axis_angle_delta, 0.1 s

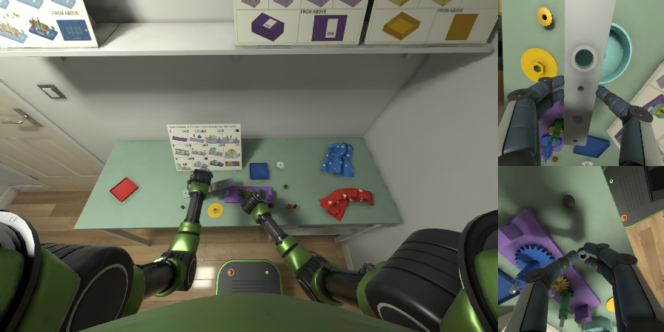R 439 -43 856, 0 0 -100, -91 43 0, 7, tips 0 -12 145, 12 12 147, -12 12 147. L 534 222 901, -1 0 -100, 96 29 -1, 42, tips 0 29 145, 12 -30 146, -12 -30 146. Base. Head 0 57. Camera 102 0 1796, 54 0 -84, 0 -100 0

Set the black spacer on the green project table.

right position: -1.8 -0.9 -1.8; rotation: -0.10 0.99 0.01 0.1; gripper: 0.0; thumb: 0.0 0.7 -0.3; index: 0.0 -0.8 -0.3; middle: 0.0 -0.5 -0.2
left position: 0.0 0.0 0.0; gripper: 2.7; thumb: 0.0 -1.6 -0.4; index: 0.0 1.4 -0.3; middle: 0.0 1.4 -0.3
base: 0.0 0.0 0.0
